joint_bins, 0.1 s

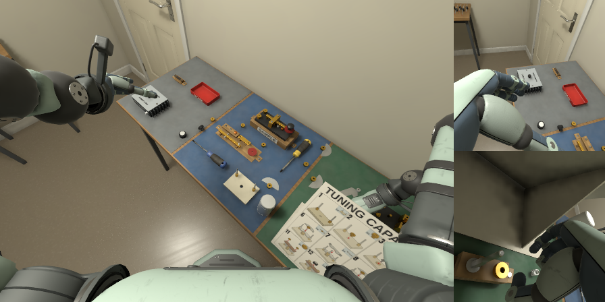R joints 102 33 -39 88 -63 -36 -125, 294 -414 73, 1 -1 -100, -27 96 -1, 19, tips 14 17 91, 14 61 91, 6 36 63, -9 34 56. L joints 156 51 51 136 63 13 62, 484 197 433, 51 -58 -63, -62 -76 19, 81, tips 13 10 103, 18 -89 104, 3 -89 105, -11 -90 102. Torso joints 831. Base. Head 0 58. Camera 123 0 747, 53 0 -85, 0 -100 0

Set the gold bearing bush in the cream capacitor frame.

125 129 130 126 129 129 128 62 128 128 128 128 128 128 128 128 128 128 128 128 128 128 128 128 128 128 128 255 128 128 128 128 128 128 128 128 128 128 128 128 128 128 128 128 128 128
